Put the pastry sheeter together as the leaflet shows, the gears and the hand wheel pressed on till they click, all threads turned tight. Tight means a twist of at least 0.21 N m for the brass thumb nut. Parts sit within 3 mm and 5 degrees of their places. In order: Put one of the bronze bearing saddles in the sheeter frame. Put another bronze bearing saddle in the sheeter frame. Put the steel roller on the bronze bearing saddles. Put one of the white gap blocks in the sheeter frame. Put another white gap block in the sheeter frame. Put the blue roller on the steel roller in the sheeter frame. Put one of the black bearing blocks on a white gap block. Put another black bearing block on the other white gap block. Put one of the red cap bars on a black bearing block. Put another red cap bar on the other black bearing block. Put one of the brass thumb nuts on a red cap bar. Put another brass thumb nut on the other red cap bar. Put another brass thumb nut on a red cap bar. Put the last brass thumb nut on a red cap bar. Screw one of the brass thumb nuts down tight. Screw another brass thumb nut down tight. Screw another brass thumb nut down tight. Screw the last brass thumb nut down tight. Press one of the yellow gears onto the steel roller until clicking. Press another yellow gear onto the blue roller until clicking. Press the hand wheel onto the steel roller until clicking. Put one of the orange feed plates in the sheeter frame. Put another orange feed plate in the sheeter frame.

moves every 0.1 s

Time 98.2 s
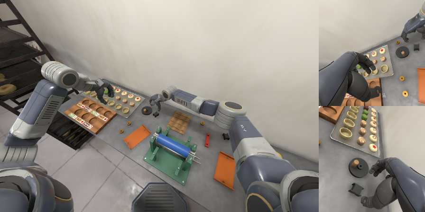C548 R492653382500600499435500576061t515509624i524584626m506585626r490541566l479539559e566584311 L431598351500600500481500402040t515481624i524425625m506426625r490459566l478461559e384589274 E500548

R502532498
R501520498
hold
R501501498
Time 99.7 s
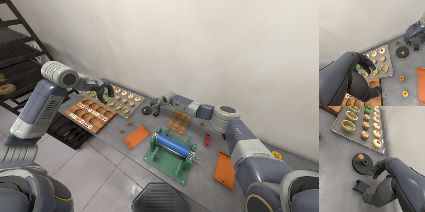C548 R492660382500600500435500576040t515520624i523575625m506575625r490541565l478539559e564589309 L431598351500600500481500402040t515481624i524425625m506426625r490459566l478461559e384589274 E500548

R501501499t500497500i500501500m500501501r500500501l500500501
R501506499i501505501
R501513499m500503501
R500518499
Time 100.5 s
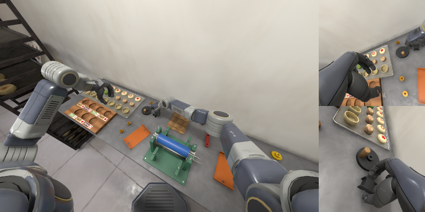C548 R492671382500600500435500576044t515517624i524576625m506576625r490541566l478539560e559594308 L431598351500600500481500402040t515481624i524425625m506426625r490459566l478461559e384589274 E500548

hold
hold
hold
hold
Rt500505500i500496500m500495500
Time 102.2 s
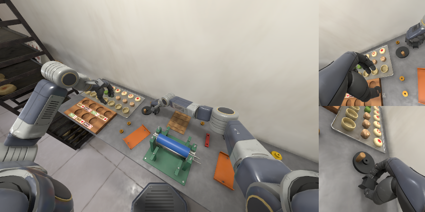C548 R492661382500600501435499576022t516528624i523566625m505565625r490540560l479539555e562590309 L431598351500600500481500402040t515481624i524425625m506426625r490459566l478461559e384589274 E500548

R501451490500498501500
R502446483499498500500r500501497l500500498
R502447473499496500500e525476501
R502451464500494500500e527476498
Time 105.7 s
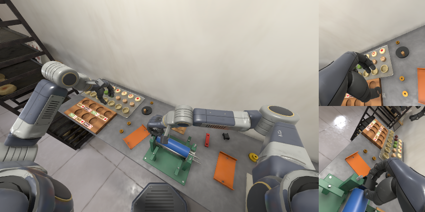C548 R493631318498600500412499548025t516526624i524566626m506566626r490542556l478541551e595577299 L431598351500600500481500402043t515483624i524424625m506424625r490459566l478461559e384589275 E500548

Rt500497500i500504500m500504500
Rt500492500i500507500m500508500r500499502l500499502
Rt499492500r500497503l501498503
Rt499492501r500498506l500499505
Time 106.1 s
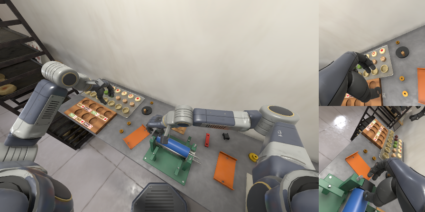C548 R493631318499600500412499548037t515521624i524573626m506573626r490541558l478540553e595577299 L431598351500600500481500402044t515483624i524423625m506424625r490459566l478461559e384589275 E500548

Rr500499504
Rt499496501r500500503l500500502
Rt500497500r500500502l501500502
Rt500498500r500500502
Rr500500502
Rt500499500r500500502l500500502
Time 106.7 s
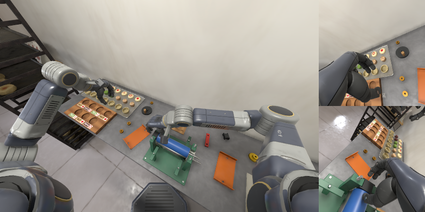C548 R493631318499600500412499548043t515517624i524574626m506575626r490540564l479539557e595577299 L431598351500600500481500402044t515483624i524423625m506424625r490459566l478461559e384589275 E500548

R501496499t500501500r500500502
R501488499e500491502
R501479499t500502500r500500501e500485503
R500473499t500502500e499482504
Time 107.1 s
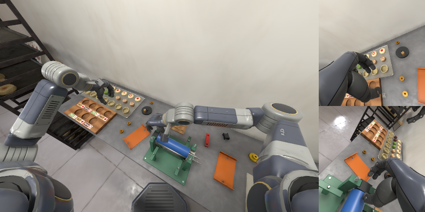C548 R493626318499600500412499548042t515517625i524574626m506575626r490540565l478539559e595573300 L431598351500600500481500402044t515483624i524423625m506424625r490459566l478461559e384589275 E500548

R500471498
R500470498
R500472499
R501477499
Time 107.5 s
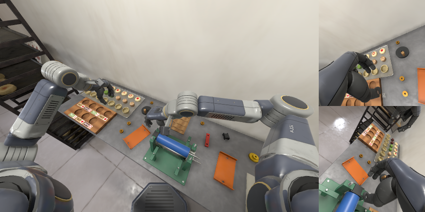C548 R493614318498600500412498548041t515519625i524574626m506575626r490540566l479539559e595566301 L431598351500600500481500402044t515483624i524423625m506424625r490459566l478461559e384589275 E500548

R501485499
R500493499
hold
R501500499
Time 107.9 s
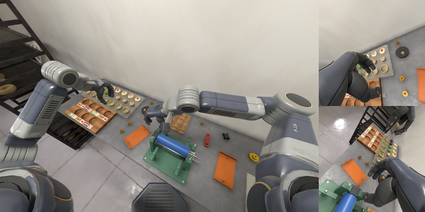C548 R493610318498600500412499548041t515519625i524574626m506575626r490540566l479539559e595564301 L431598351500600500481500402044t515483624i524423625m506424625r490459566l478461559e384589275 E500548

hold
B500497496
B501490486
B502480472
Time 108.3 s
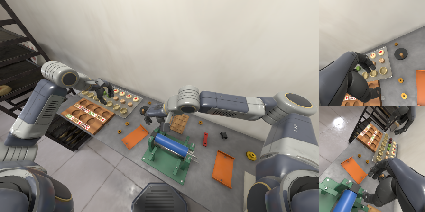C548 R493610318499600500412499548041t515519625i524574626m506575626r490540566l479539559e597564301 L431598351501600500481500402044t515483624i524423625m506424625r490459566l478461559e385589275 E500548

B503469458
B503459446
B503453437
B502449431
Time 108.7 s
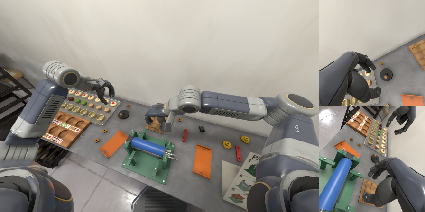C548 R494610318498600500412499548041t515519625i524574626m506575626r490540566l479539559e591564302 L432598351500600500481500402044t515483624i524423625m506424625r490459566l478461559e380589271 E500548

B502448429
B502449430
B502452434
B502457441
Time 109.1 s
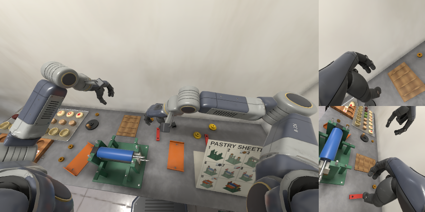C548 R493610318498600500412498548041t515519625i524574626m506575626r490540566l479539559e590564303 L431598350500600500481500402044t515483624i524423625m506424625r490459566l478461559e379589271 E500548

B502465451
B502474464
B501484479
L494501498500500499500
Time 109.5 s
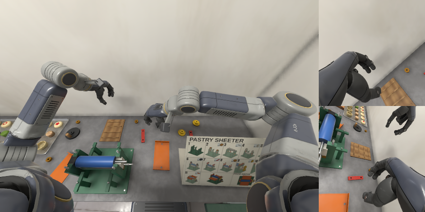C548 R492610318498600500412498548041t515519625i524574626m506575626r490540566l479539559e593564301 L430598351500600500481499402044t515483624i524423625m506424625r490459566l478461559e381589274 E500548

hold
L496500499
hold
hold
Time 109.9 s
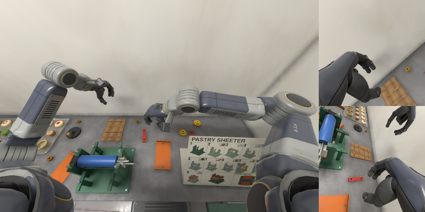C548 R493610318499600500412499548041t515519625i524574626m506575626r490540566l479539559e596564301 L431598351501600499481500402044t515483624i524423625m506424625r490459566l478461559e385589275 E500548

hold
hold
hold
hold
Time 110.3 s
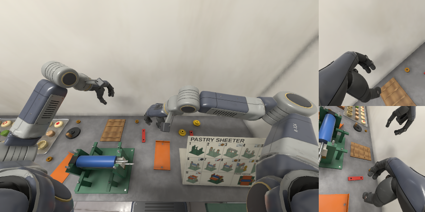C548 R493610318498600500412498548041t515519625i524574626m506575626r490540566l479539559e595564301 L431598351500600499481500402044t515483624i524423625m506424625r490459566l478461559e383589275 E500548

R509498503500503500500 L507506500500503500500
R520496507500507500500 L517514501500507500500
R531495511500511500500 L526520502500510500500
R538493515500513500500e526496477 L532525502501512500500
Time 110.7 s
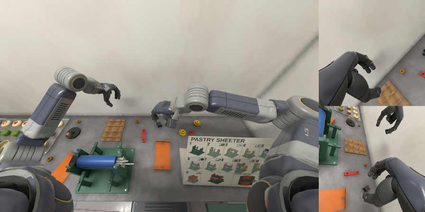C548 R503608322498600500419499558041t515519625i524574626m506575626r490540566l479539559e601564296 L439605352501600499470499405044t515483624i524423625m506424625r490459566l478461559e386592276 E500548

R545492518500516500500e529494471 L538531503501515500500
R550491520500518499500e529496468 L542535503500518500500
R554490522500519499500e525496466 L545538504500519500500e517514510
R556490523500520500500e522495467 L546540504501519500500e519513511
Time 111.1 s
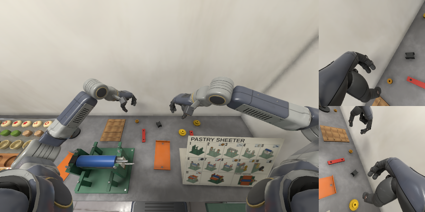C548 R525604332499600501438499578041t515519625i524574626m506575626r490540566l479539559e613562282 L457621354500600499446499416044t515483624i524423625m506424625r490459566l478461559e392599280 E500548

R556490523500520500500e518495469 L546540504501519500500e520512512
R555491523499520499500e515496474 L546540504501519500500
R554491522499519499500e510496479 L546539505501520499500
R551491521500518499500e509495480 L545539505500519499500
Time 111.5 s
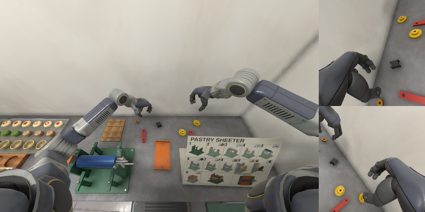C548 R549601342499600500463500593041t515519625i524574626m506575626r490540566l479539559e619561270 L478639356500600500423500436044t515483624i524423625m506424625r490459566l478461559e402604286 E500548

R544491519501516499500e505495487 L543538504500518500500
R537493515500514499500e503496492 L540535503501517500500
R528495511500510499500e501495496 L533529503501514499500
R520496508500507499500 L526525502501511499500
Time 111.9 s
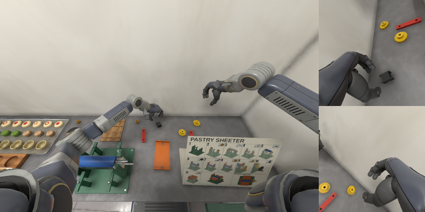C548 R564598348500600500481500598041t515519625i524574626m506575626r490540566l479539559e621559264 L494654357500600500410500455044t515483624i524423625m506424625r490459566l478461559e413606293 E500548

R510497504500504500500 L516521501501507499500
R502498500 L507518500501504500500
L501510500
hold
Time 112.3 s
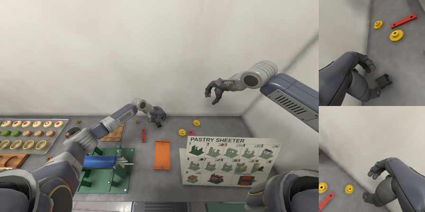C548 R566598349500600500483500599041t515519625i524574626m506575626r490540566l479539559e621558264 L497660358500600501408500461044t515483624i524423625m506424625r490459566l478461559e418607295 E500548

L499499499
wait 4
R498499499 L499498499
hold
L499499499
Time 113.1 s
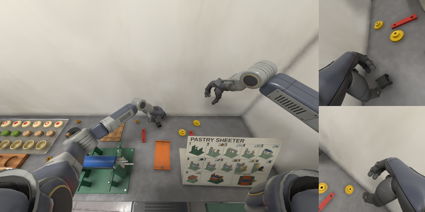C548 R566598349500600500483500599041t515519625i524574626m506575626r490540566l479539559e621558264 L497660358500600501408500460044t515483624i524423625m506424625r490459566l478461559e418607294 E500548

hold
hold
L499507498
L500514498499500499500
L500519498
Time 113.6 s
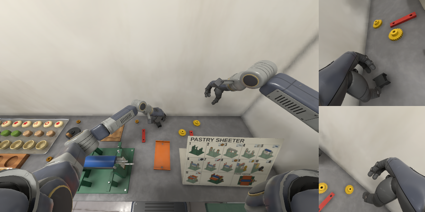C548 R566598349500600500483500599041t515519625i524574626m506575626r490540566l479539559e621558264 L497664358501600500408500460044t515483624i524423625m506424625r490459566l478461559e419609294 E500548

L500520498
L500518498
L499513499
L499507499
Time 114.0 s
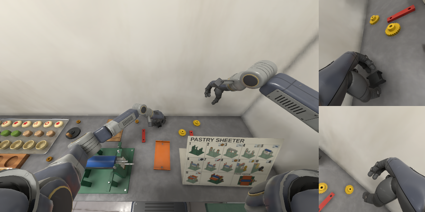C548 R566598349500600500483500599041t515519625i524574626m506575626r490540566l479539559e621558264 L497671358501600500408500460044t515483624i524423625m506424625r490459566l478461559e421611292 E500548

hold
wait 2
Lt500492500i500508500m500508500
Lt500488500i500511500m500512500
Li500511500m500512500
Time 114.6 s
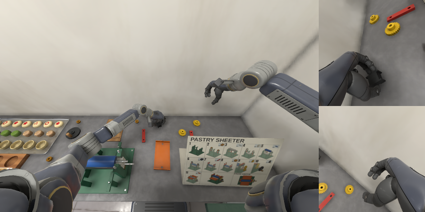C548 R566598349500600500483500599041t515519625i524574626m506575626r490540566l479539559e621558264 L498672357501600500408500460037t515480624i524427625m506428625r490459566l478461559e421611292 E500548

Lt500490500i500511500m500510500
Lt500502500i500499500m500501499
Lt501491498i499503499m500504498r500500499
Lt503479493i498507497m500508495r500500497l501500497
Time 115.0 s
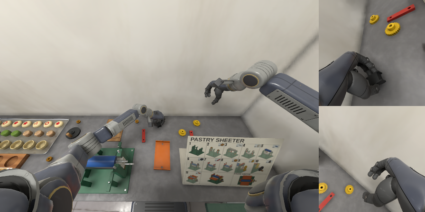C548 R566598349500600500483500599041t515519625i524574626m506575626r490540566l479539559e621558264 L497672358501600500408500460025t515475624i524434625m506435625r490459566l478461559e421611292 E500548

Lt503472490i498512496m499512495
L499494498t503474491m499513495r500500497
L498485497t502474491i498514496m499514495r500500497l501500498e493494503
L495478492500501500500l500500498
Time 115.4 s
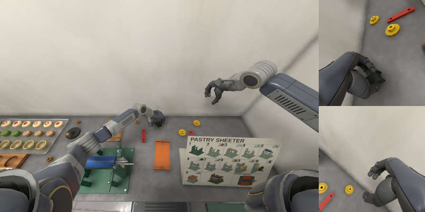C548 R566598349500600500483500599041t515519625i524574626m506575626r490540566l479539559e621558264 L497670357501600500408500460022t515472624i523434625m506435625r490459563l479461556e420610292 E500548

R499499498 L490475485500502500500r500500497l500500498
L484475477500503500500r500500497l500500498
L480475470500505500500
L476473464500506500500i499513496r500499497l500499498
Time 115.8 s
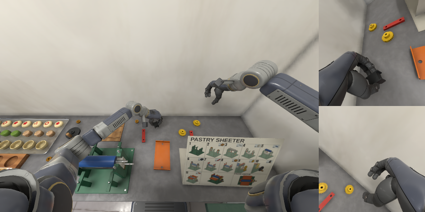C548 R566598349500600500483500599041t515519625i524574626m506575626r490540566l479539559e621558264 L491658348501600500406501465022t515472624i523435625m506435625r490460559l479461553e411611287 E500548

L473470459499507500500e472499475
L472468456499507500500e471496474
L471466456499508500500
L471466455499508500500r499499499l500499499
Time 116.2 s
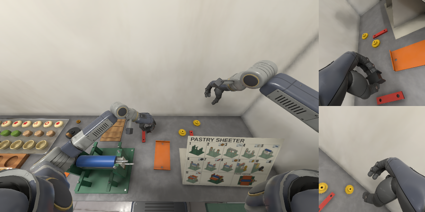C548 R566598349500600500483500599041t515519625i524574626m506575626r490540566l479539559e621558264 L479644330501600501403501475022t515472624i524435625m506435625r490459557l478460552e399610274 E500548

L471467455499508500500
L471467456499508500500
L471467456499508500500e479489472
L471467456499507501500
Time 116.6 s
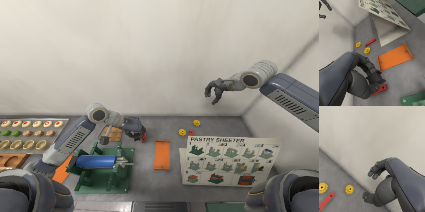C548 R566598349500600500483500599041t515519625i524574626m506575626r490540566l479539559e621558264 L467630312501600501401501486022t515472624i524435625m506435625r490458556l478459551e389608261 E500548

L471467456499507501500
L471469456499508500500
L471473456499508500500
L476488462499507500500
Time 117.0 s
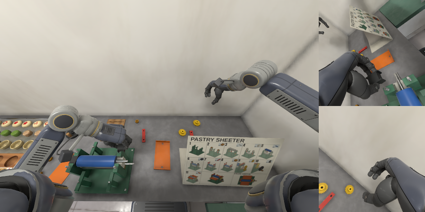C548 R566598349500600500483500599041t515519625i524574626m506575626r490540566l479539559e622558264 L456618295501600501400501495022t515472624i524435625m506435625r490458556l478459551e384604246 E500548

L483511474499505500500e506507462
L491524486e511511468
L497525494499501500500
L500517498
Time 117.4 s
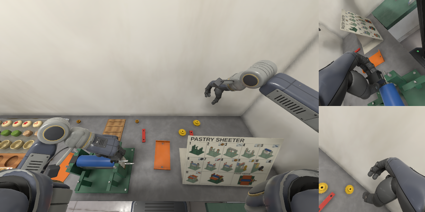C548 R566598350500600500483500599041t515519625i524574626m506575626r490540566l479539559e622558265 L449624286501600500400501501022t515472624i524435625m506435625r490458556l478459551e388608232 E500548

L500507499
hold
hold
L500500499500502500500
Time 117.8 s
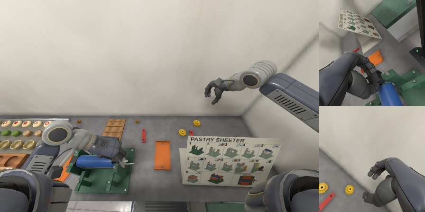C548 R566598349500600500483500599041t515519625i524574626m506575626r490540566l479539559e621558265 L449626286501600500400501501022t515472624i524435625m506435625r490458556l478459551e389609231 E500548

L500502499500504499500
L500504499t501474491r500499499
L500504499
L500504499
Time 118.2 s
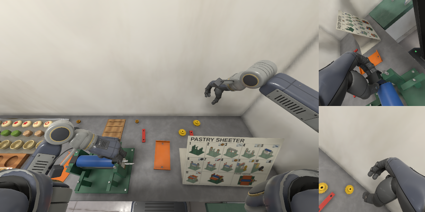C548 R566598349500600500483500599041t515519625i524574626m506575626r490540566l479539559e621558265 L450628286501600499400501505022t514472624i524435625m506435625r490458556l478459551e389609231 E500548

L500505499
L500505499
L500505499
L500505499
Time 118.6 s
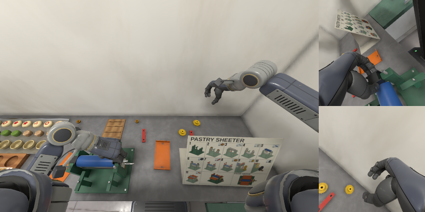C548 R566598349500600500483500599041t515519625i524574626m506575626r490540566l479539559e621558265 L450630286501600499400501504022t514472624i524435625m506435626r490457556l478459551e390610230 E500548

L500505499
hold
hold
hold
Lt501486496i499506498m500507497
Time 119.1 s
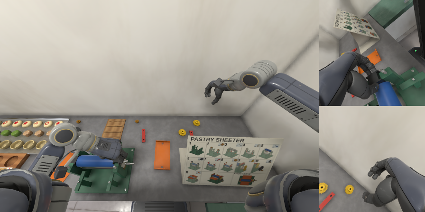C548 R566598349500600500483500599041t515519625i524574626m506575626r490540566l479539559e621558265 L450631286501600499400501504022t514472624i524435625m506435626r490457556l478459551e390611229 E500548

Lt500499500i500500501m500501500
Lt500502500i500498500m500499500
Lt500503500i500498500m500497500
Lt500504500i500497500m500497500
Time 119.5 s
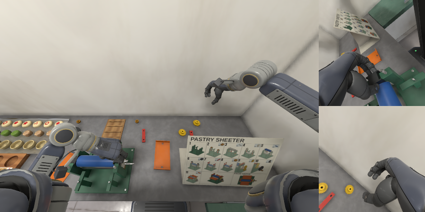C548 R566598349500600500483500599041t515519625i524574626m506575626r490540566l479539559e621558265 L450631286501600499400501504026t514474624i524433626m506433626r490457556l478459551e390611229 E500548

Lt500508500i500492500m500492500r500501502l500501501
Lt501508501i500493500r500503503l501503503
Lt501508500i500496499m500495499r500502506l501502505
Lt501506501i500499500r500501504
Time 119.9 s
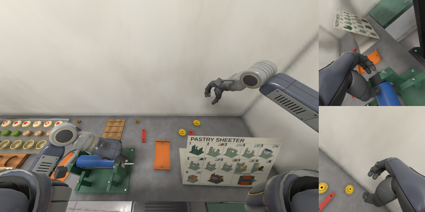C548 R566598349500600500483500599041t515519625i524574626m506575626r490540566l479539559e621558265 L450631286501600499400501504039t514481624i524426625m506426626r490460559l479461554e390611229 E500548

Lr500500503
Lr500500502l500499503
Lt501502500r500500502l500500504
Lt501501500r500500502
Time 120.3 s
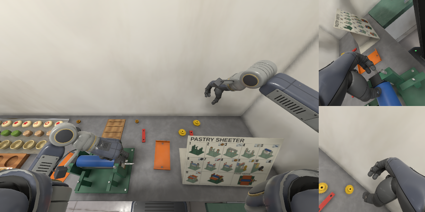C548 R566598349500600500483500599041t515519625i524574626m506575626r490540566l479539559e621558265 L450631286501600499400501504043t515483625i524426626m506425625r490460563l478460558e390610229 E500548

Lt501500500r500500502
L499495499r500500502
L499486499t500499500r500500502
L502475501t500498500
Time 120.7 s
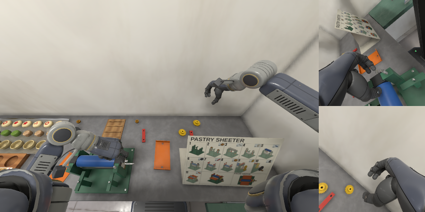C548 R566598349500600500483500599041t515519625i524574626m506575626r490540566l479539559e621558265 L450628286501600499400501504043t516483624i524426626m506425625r490460565l478461560e389610231 E500548

L507466503
L518469509t499498500
L533482518e491486558
L545499526e501491562
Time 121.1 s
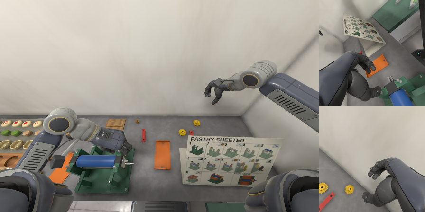C548 R566597349500600500483500599041t515519625i524574626m506575626r490540566l479539559e622558265 L458617291501600499400501505041t515481624i524426626m506425625r490460566l478461560e384604250 E500548

L549514528
L550522528
L550525527501499500500
L550525527
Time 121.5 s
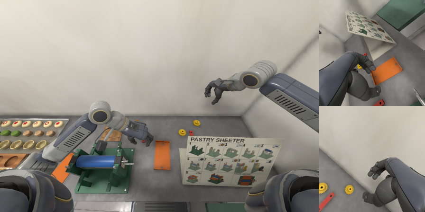C548 R566598349500600500483500599041t515519625i524574626m506575626r490540566l479539559e621558264 L479625303501600499400501504040t515481624i524426626m506425625r490460566l478461560e393605272 E500548

L549525527
L549526528e533501537
L549526528e535499535
L549525528e538499531
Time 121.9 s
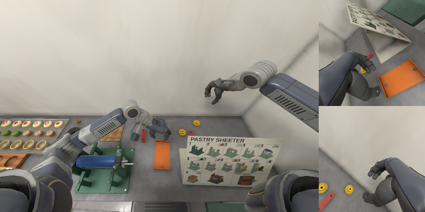C548 R566598349500600500483500599041t515519625i524574626m506575626r490540566l479539559e621558264 L501636315500600499400500504040t515481624i524426626m506425625r490460566l478461560e407606289 E500548

L548525528e541499528
L548525528e543497525
L548526528
L548525529501499500500
